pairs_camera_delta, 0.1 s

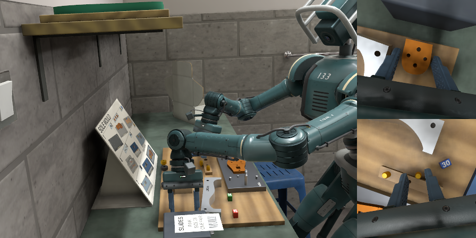R 86 132 1331, -24 97 8, -54 -20 82, 29. L 18 267 987, 6 100 -7, -100 5 0, 56. Base. Camera 547, -5 -96 -26

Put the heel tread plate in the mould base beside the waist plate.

L: position x=+0 y=+0 z=+0 rotation rx=+0.0 ry=-0.5 rz=-0.1 grip=-14 | base forward=+0 left=+0 turn_left=+0.0
